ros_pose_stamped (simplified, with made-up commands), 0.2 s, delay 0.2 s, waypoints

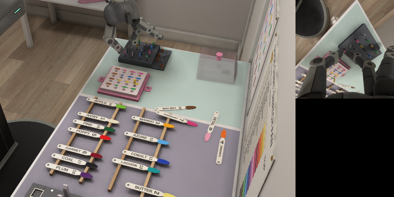R 478 197 66, 5 5 -100, 72 69 7, 11, tips 0 -18 176, 30 123 159, 0 16 178, -30 123 159. Base. Camera 799 -741 739, -18 71 -68, 96 26 3
pose: {position: {x: 0.4781, y: 0.1974, z: 0.0657}, orientation: {x: 0.393, y: 0.919, z: 0.033, w: 0.015}}
gripper: {position: 0.0108}
thumb: {thumb_x: 0.0000, thumb_y: -0.0184, thumb_z: 0.1760}
index: {index_x: 0.0303, index_y: 0.1229, index_z: 0.1587}
middle: {middle_x: 0.0000, middle_y: 0.0157, middle_z: 0.1781}
ring: {ring_x: -0.0303, ring_y: 0.1229, ring_z: 0.1587}
base: {forward: 0.0000, left: 0.0000, turn_left: 0.000}

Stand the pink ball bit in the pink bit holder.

pose: {position: {x: 0.4775, y: 0.1985, z: 0.0489}, orientation: {x: 0.391, y: 0.920, z: 0.036, w: 0.017}}
gripper: {position: 0.0105}
thumb: {thumb_x: 0.0000, thumb_y: -0.0179, thumb_z: 0.1760}
index: {index_x: 0.0303, index_y: 0.1252, index_z: 0.1571}
middle: {middle_x: 0.0000, middle_y: 0.0156, middle_z: 0.1781}
ring: {ring_x: -0.0303, ring_y: 0.1252, ring_z: 0.1571}
